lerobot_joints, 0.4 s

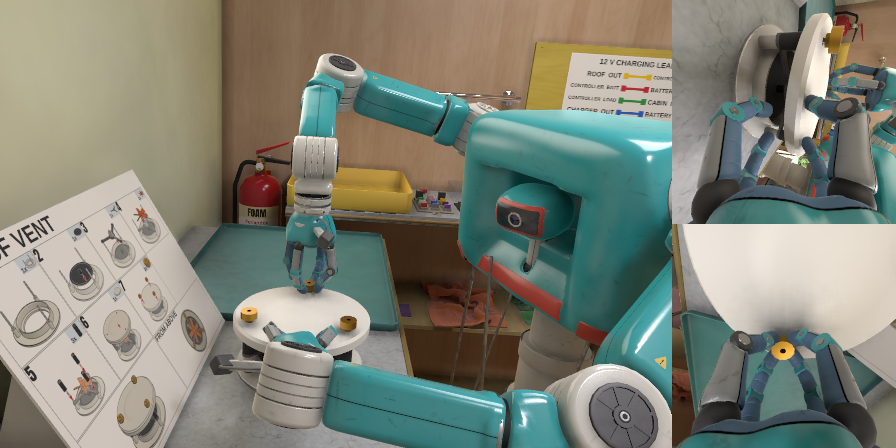R joints 104 41 -100 99 -76 66 -61, 449 -103 102, 1 1 -100, 70 -71 0, 18, tips 0 -17 123, 15 0 123, 0 15 123, -16 0 123. L joints 50 26 -29 64 -73 84 -36, 505 72 70, -25 -87 -43, 58 -49 65, 48, tips 0 36 123, 25 0 121, 0 -25 121, -39 0 123. Torso joints 384. Base. Camera 666 677 454, -30 -91 -29, -95 30 6
{"right_j1.pos": 103.7, "right_j2.pos": 41.3, "right_j3.pos": -100.0, "right_j4.pos": 99.3, "right_j5.pos": -76.1, "right_j6.pos": 66.0, "right_j7.pos": -61.1, "right_grip.pos": 14, "right_thumb_x.pos": 0.0, "right_thumb_y.pos": -16.7, "right_thumb_z.pos": 123.2, "right_index_x.pos": 15.2, "right_index_y.pos": 0.0, "right_index_z.pos": 123.4, "right_middle_x.pos": 0.0, "right_middle_y.pos": 14.5, "right_middle_z.pos": 122.8, "right_ring_x.pos": -16.0, "right_ring_y.pos": 0.0, "right_ring_z.pos": 123.0, "left_j1.pos": 49.7, "left_j2.pos": 25.7, "left_j3.pos": -29.4, "left_j4.pos": 63.5, "left_j5.pos": -73.0, "left_j6.pos": 84.1, "left_j7.pos": -36.2, "left_grip.pos": 38, "left_thumb_x.pos": 0.0, "left_thumb_y.pos": 36.0, "left_thumb_z.pos": 122.7, "left_index_x.pos": 25.3, "left_index_y.pos": 0.0, "left_index_z.pos": 121.1, "left_middle_x.pos": 0.0, "left_middle_y.pos": -25.3, "left_middle_z.pos": 121.2, "left_ring_x.pos": -39.3, "left_ring_y.pos": 0.0, "left_ring_z.pos": 122.9, "t1.pos": 384.5, "forward.pos": 0.0, "left.pos": 0.0, "turn_left.pos": 0.0}

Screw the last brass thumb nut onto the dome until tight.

{"right_j1.pos": 107.4, "right_j2.pos": 40.3, "right_j3.pos": -105.0, "right_j4.pos": 98.7, "right_j5.pos": -72.2, "right_j6.pos": 62.1, "right_j7.pos": -13.1, "right_grip.pos": 2, "right_thumb_x.pos": 0.0, "right_thumb_y.pos": 0.6, "right_thumb_z.pos": 114.1, "right_index_x.pos": -8.9, "right_index_y.pos": 0.0, "right_index_z.pos": 108.3, "right_middle_x.pos": 0.0, "right_middle_y.pos": -9.4, "right_middle_z.pos": 107.8, "right_ring_x.pos": 8.1, "right_ring_y.pos": 0.0, "right_ring_z.pos": 108.0, "left_j1.pos": 49.6, "left_j2.pos": 25.6, "left_j3.pos": -30.1, "left_j4.pos": 63.0, "left_j5.pos": -73.9, "left_j6.pos": 84.0, "left_j7.pos": -36.4, "left_grip.pos": 38, "left_thumb_x.pos": 0.0, "left_thumb_y.pos": 33.0, "left_thumb_z.pos": 122.7, "left_index_x.pos": 29.3, "left_index_y.pos": 0.0, "left_index_z.pos": 122.1, "left_middle_x.pos": 0.0, "left_middle_y.pos": -29.2, "left_middle_z.pos": 122.1, "left_ring_x.pos": -33.3, "left_ring_y.pos": 0.0, "left_ring_z.pos": 122.9, "t1.pos": 384.2, "forward.pos": 0.2, "left.pos": 0.0, "turn_left.pos": 0.0}
